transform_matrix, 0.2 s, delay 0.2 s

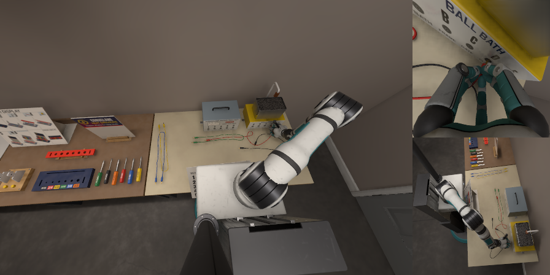R 525 -382 853, 67 4 -74, -18 -96 -21, 7, tips 0 -11 146, 10 -3 145, 6 9 145, -6 11 146, -11 -5 146. Base. Camera 5 179 1792, 45 -3 -89, -7 -100 0
matrix: 0.718 -0.179 0.673 0.525 -0.276 -0.961 0.039 -0.382 0.639 -0.213 -0.739 0.853; gripper: 0.007; thumb: 0.000 -0.011 0.146; index: 0.010 -0.003 0.145; middle: 0.006 0.009 0.145; ring: -0.006 0.011 0.146; little: -0.011 -0.005 0.146
base: 0.000 0.000 0.000

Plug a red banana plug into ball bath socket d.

matrix: 0.717 -0.181 0.674 0.539 -0.277 -0.960 0.037 -0.383 0.640 -0.214 -0.738 0.855; gripper: 0.000; thumb: 0.000 -0.007 0.144; index: 0.005 -0.002 0.142; middle: 0.003 0.004 0.142; ring: -0.003 0.004 0.142; little: -0.004 -0.001 0.143
